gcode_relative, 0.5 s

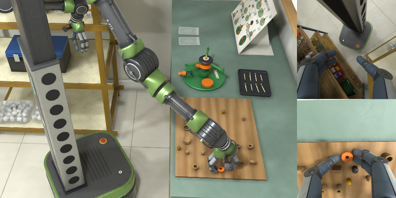R 370 -720 876, 0 0 -100, -90 43 0, 33, tips 0 -26 145, 12 25 147, -12 24 146. L 116 188 961, -9 -39 -92, -24 90 -36, 49, tips 0 34 146, 12 -32 146, -12 -33 147. Base. Camera -291 -1390 2118, 33 64 -69, 89 -46 -1

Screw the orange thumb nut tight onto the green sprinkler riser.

T1 G91 G1 X0.0 Y0.0 Z0.0 A0.0 B0.0 C0.0 S15.8
T1 M100 (thumb) 0.0 6.0 0.0
T1 M100 (index) 0.0 -5.4 0.0
T1 M100 (middle) 0.0 -5.9 0.3
T2 G91 G1 X0.0 Y0.0 Z0.0 A0.0 B0.0 C0.0 S49.8
